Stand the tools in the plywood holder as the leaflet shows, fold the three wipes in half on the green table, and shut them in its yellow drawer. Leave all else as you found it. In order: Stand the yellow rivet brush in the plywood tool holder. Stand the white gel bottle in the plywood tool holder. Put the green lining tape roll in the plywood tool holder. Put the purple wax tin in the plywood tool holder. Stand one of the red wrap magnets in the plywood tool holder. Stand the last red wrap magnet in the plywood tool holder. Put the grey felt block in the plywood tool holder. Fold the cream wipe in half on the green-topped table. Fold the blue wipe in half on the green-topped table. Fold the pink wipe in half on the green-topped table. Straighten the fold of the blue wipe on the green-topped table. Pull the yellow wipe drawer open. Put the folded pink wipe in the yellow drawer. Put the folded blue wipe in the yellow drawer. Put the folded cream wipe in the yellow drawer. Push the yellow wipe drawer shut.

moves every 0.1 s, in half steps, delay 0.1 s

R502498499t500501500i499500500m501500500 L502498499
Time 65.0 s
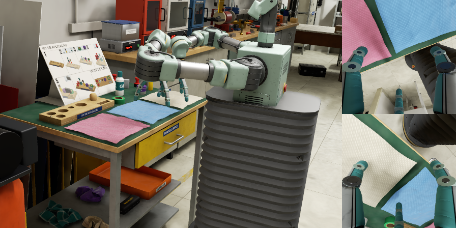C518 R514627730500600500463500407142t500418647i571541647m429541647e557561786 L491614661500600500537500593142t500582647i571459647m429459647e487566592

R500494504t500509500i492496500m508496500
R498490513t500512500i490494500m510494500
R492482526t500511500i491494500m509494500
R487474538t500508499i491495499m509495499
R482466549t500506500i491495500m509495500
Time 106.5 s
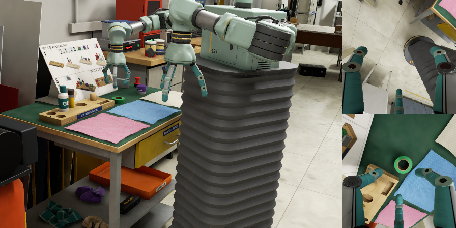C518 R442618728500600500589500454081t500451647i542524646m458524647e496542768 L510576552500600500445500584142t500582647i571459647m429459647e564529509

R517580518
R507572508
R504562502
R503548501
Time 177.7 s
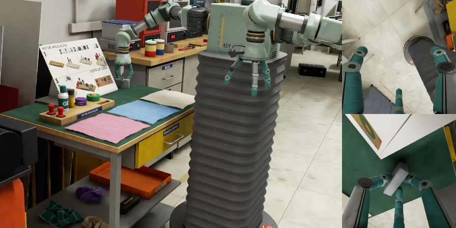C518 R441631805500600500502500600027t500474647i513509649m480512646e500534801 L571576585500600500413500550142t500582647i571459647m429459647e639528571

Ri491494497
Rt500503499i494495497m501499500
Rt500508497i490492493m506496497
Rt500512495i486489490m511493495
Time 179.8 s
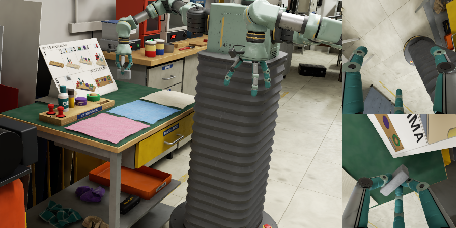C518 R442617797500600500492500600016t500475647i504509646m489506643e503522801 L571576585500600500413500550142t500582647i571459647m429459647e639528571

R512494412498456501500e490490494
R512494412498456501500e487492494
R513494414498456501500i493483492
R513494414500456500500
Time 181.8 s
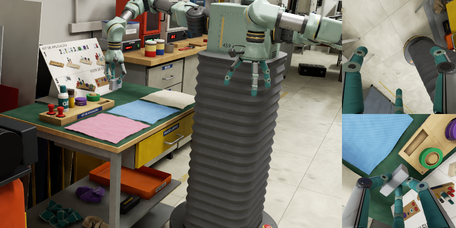C518 R438614726500600500404500529016t500474647i505508647m489506643e470522781 L571576585500600500413500550142t500582647i571459647m429459647e639528571

R467494422
R469500426
R473506433
R479518447
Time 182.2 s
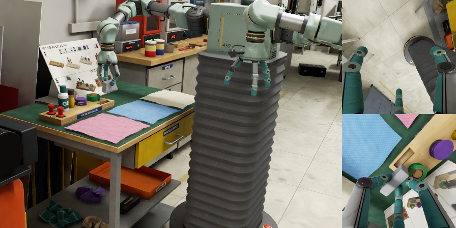C518 R431613713500600500404500528016t500474647i505508647m489506643e461527771 L571577585500600500413500550142t500582647i571459647m429459647e639528571

R487528466
R494532482m500498499
R499526494
R502516499
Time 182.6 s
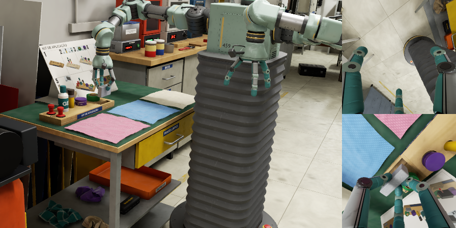C518 R428618705500600500404500528016t500474647i505508647m489506643e455532765 L571576585500600500413500550142t500582647i571459647m429459647e639528571

hold
hold
hold
hold
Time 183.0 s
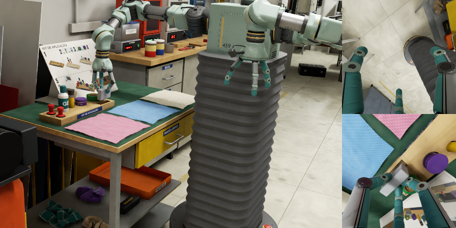C518 R428620705500600500404500528016t500474647i505508647m488506643e455532764 L571576585500600500413500550142t500582647i571459647m429459647e639528571

R503498501497500499500
R500502500494500494500
R498506501493500492500
R497508499493502492500
R499510498494500494500
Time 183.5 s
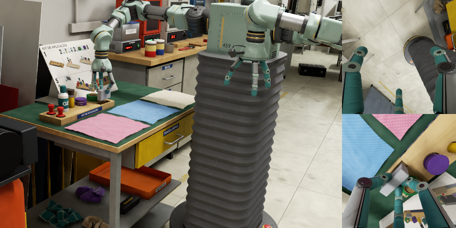C518 R428621705503600497404504528016t500474647i505508647m488506643e455532764 L571576585500600500413500550142t500582647i571459647m429459647e639528571

R502510499
R503510501m499498500
R503508501
R503508501
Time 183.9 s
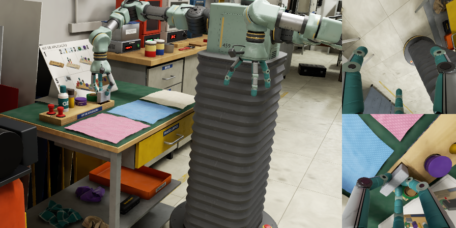C518 R428624705505600495404506528017t500474647i505508647m488506643e455533764 L571576585500600500413500550142t500582647i571459647m429459647e639528571

R503508501
R503510501
R503510501
R503508501
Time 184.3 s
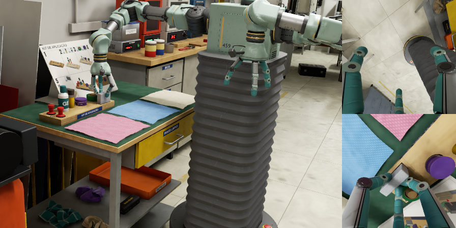C518 R428625705505600495404506528017t500474647i505508647m488506643e454533763 L571576585500600500413500550142t500582647i571459647m429459647e639528571

R503508501
R503508501
R503510501
R501510502
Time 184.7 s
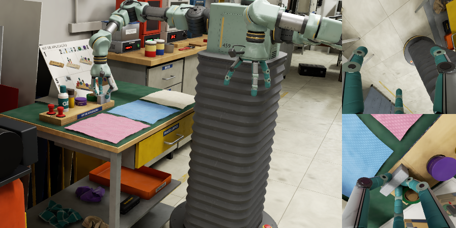C518 R428628705505600495404506528017t500474647i505508647m488506643e454534762 L571576585500600500413500550142t500582647i571459647m429459647e639528571

R501510502
R503506501
hold
R503496501
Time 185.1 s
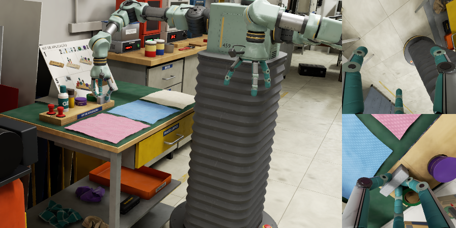C518 R427629705505600495404506528016t500474647i505508647m488506643e454534762 L571576585500600500413500550142t500582647i571459647m429459647e639528571

hold
hold
hold
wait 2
Rt500494500i503502500m497502500
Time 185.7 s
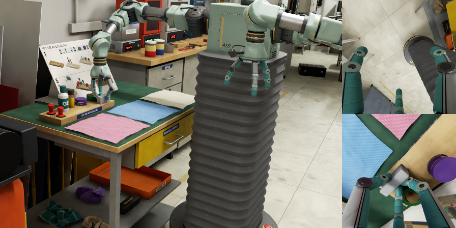C518 R427629705505600495404506528016t500474647i505508647m488506643e454534762 L571576585500600500413500550142t500582647i571459647m429459647e639528571

Rt500496499
R504498500t500496499
Rt500496499i503502500m497502500
Rt500494500i503502500
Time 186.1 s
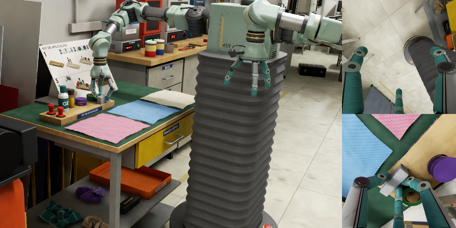C518 R428629705505600495404506528023t500470646i507510647m485507643e454534762 L571576585500600500413500550142t500582647i571459647m429459647e639528571

R503496501i503501500
Rt500498501i503501500
Ri503501500
Ri503502500
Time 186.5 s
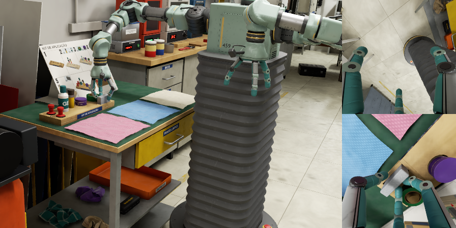C518 R428629705505600495404506528030t500464646i510511646m484509643e454534762 L571576585500600500413500550142t500582647i571459647m429459647e639528571

Rt500501500i504500500m501500501
Ri505499500m503499501
Ri505499500
Ri504500500
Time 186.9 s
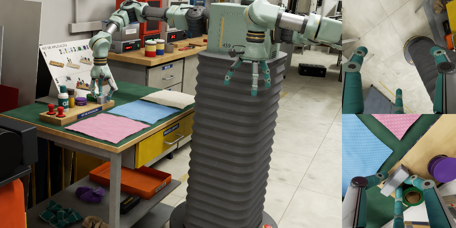C518 R428629705505600495404506528031t500465647i514512646m484509644e454534762 L571576585500600500413500550142t500582647i571459647m429459647e639528571

Ri504501500m501500501
Ri504501500
R503492501i504502500m499501502 Lt500492500i493504500m507504500
R501482502i505502500 Lt500488500i489506500m511506500
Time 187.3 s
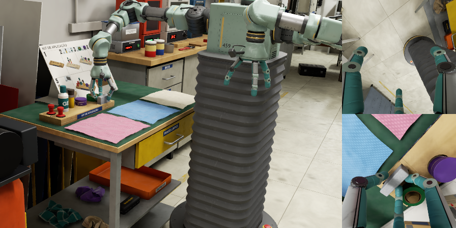C518 R428629705505600495404506528033t500465647i519512646m486508645e454534762 L571576585500600500413500550142t500582647i571459647m429459647e639528571

R501470502i505502500 Lt500489500i490506500m510506500
R499458503i505502501 Lt500491500i491505500m509505500
R499448503 Lt500494500i490506500m510506500
R499442503i502501500 Lt500495500i490506500m510506500
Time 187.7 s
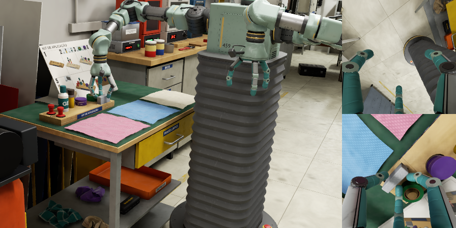C518 R427625705505600495404506528037t500465647i524514646m485509646e454533763 L571576585500600500413500550121t500569647i559466647m441466647e639528571

R501448502500504500500t500501500 L501498502500498500500t500495500i491505500m509505500
R503460501500508500500 L498500504500494500500t500493500i490506500m510506500
R502470499500514500500 L491502505500488500500t500492500i490506500m510506500
R503476498500518500500 L486504508500482500500t500492500i490506500m510506500
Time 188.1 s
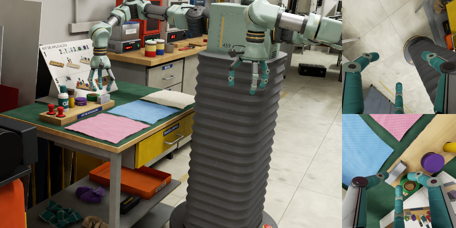C518 R427617705505600495405506530038t500466647i526515646m485509646e456531766 L570577585500600500412500548095t500560647i546473647m454473647e638528571

R504476495500526500500 L480504509500476500500t500492500i490506500m510506500
R505476493500532500500 L475506512500470500500t500492500i490506500m510506500
R507474489500540500500 L471508514498464501500t500491500i489506500m511506500
R509474483500544500500 L468508516499460498500t500490500i495503500m505503500
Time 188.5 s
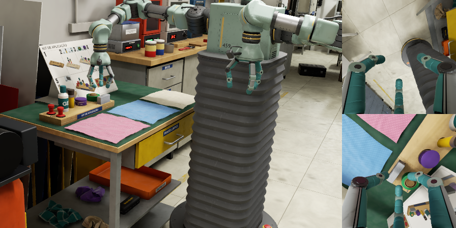C518 R427613705504600495409506542038t500466647i526515646m485509646e457530766 L567577586500600500407500537073t500552647i536479647m464479647e635529571

R510474481500546500500 L463508517499456498500t500488500i495503500m505503500
R509478476500546500500 L462508518500456500500t500488500
R510482473500548500500 L462510518498456501500t500497499i495503499m505503499
R511484471498548501500 L463510517498456501500t500489496i484509494m516509494
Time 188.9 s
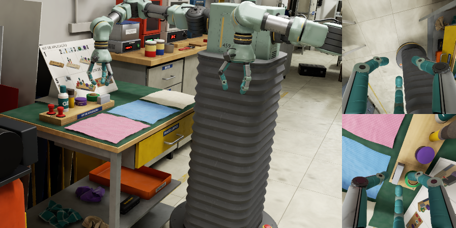C518 R428610702503600494423506563038t500466647i526515646m485509646e456530766 L561579589501600500401501514054t500538647i529483647m471483647e627532570

R511486471498548501500 L463510517497456499500t500496499i496502499m504502499
R511488471498548501500 L463510517498456501500t500489498i490506496m510506496
R511490471500548500500 L463510517500456500500t500501502i508495503m492495503
R510492469500548500500 L463510517500456500500
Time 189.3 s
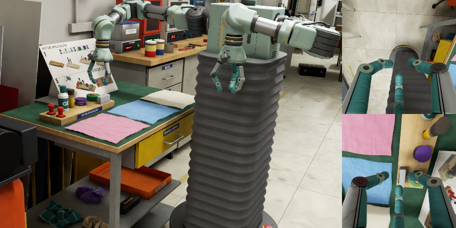C518 R429608697501600493443507582038t500466647i526515646m485509646e455531764 L554581592501600499401501489035t500530645i520488644m480488644e619535570

R512492468500546500500 L462510518500456500500
R513492470500546500500 L462510518497456499500e449526508
R511492471500548500500 L462508518497456499500
R511492471498548501500 L463508519497456499500
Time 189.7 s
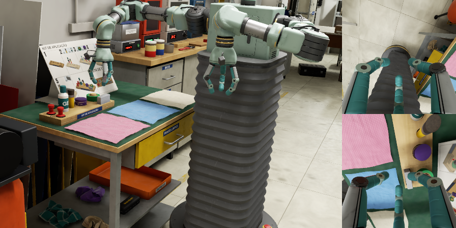C518 R431607691499600493471507595038t500466647i526515646m485509646e453534760 L547584595502600499408501461047t500532647i527484647m473484647e609539572

R510492469498548501500 L464508518498456501500
R512492468498548501500 L464510518498456501500
R512492468500548500500 L463510517498456501500e459510512
R510492469500548500500 L463510517498456501500e457504513
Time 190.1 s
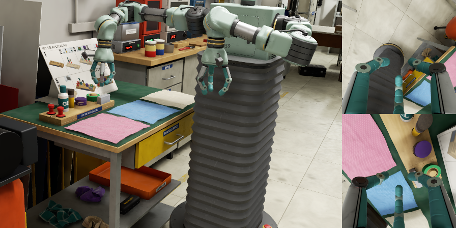C518 R432606685496600493498507600038t500466647i526515646m485509646e451536757 L540585597502600499421501438047t500532647i527484647m473484647e602542574

R510492469500548500500 L463510517498456501500
R511494471498548501500 L462510518498456501500
R513492470498548501500 L462510518497456499500e456504516
R511492471500548500500 L462508518497456499500e454498517
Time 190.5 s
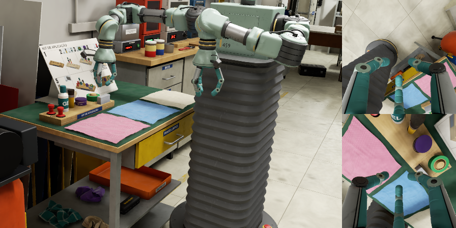C518 R433606681495600494523507597038t500466647i526515646m485509646e449537753 L534587600503600499437501422047t500532647i527484647m473484647e597543575

R512492468500546500500 L463508517498458501500e459500517
R510492469500546500500 L463508517498458501500e457498518
R512492468498546501500e488510463 L463508517498456501500e459500517
R510492469498548501500 L463510517498456501500
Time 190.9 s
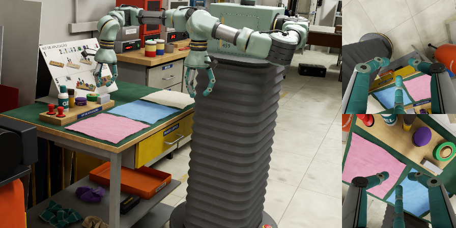C518 R434605675493600495551508586038t500466647i526515646m485509646e447541747 L526589603503600498461500408047t500532647i527484647m473484647e588543579

R512492468497548499500 L464508518498456501500
R511492471499548498500 L464510518498456501500e456506523
R513494470499548498500 L462510518497456499500e458502524
R510492469500548500500 L463510517496456500500e458498524
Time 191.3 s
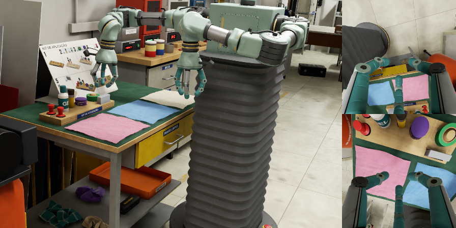C518 R436604670492600496573508568038t500466647i526515646m485509646e445542741 L520591605504600498486499401047t500532647i527484647m473484647e582544582

R510492469500548500500 L462508518497456502500e461498525
R510492469500548500500 L463510517497456502500e461498525
R513492470498548501500 L463508517498456501500e460506527
R512492468498546501500 L463510517498456501500e457506529
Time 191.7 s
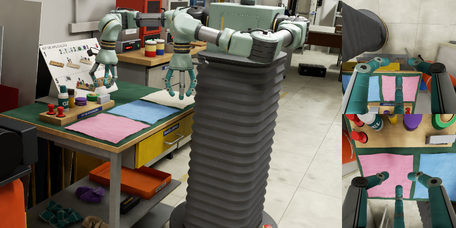C518 R437603665492600498587508548038t500466647i526515646m485509646e444543737 L514593608504600498509497400047t500532647i527484647m473484647e577543585

R511492471500546500500 L463508517498456501500e461506529
R510492469499546498500 L463508517497456502500e461500529
R510492469499548498500 L463508517497456502500
R512492468498548501500 L463510517497456502500
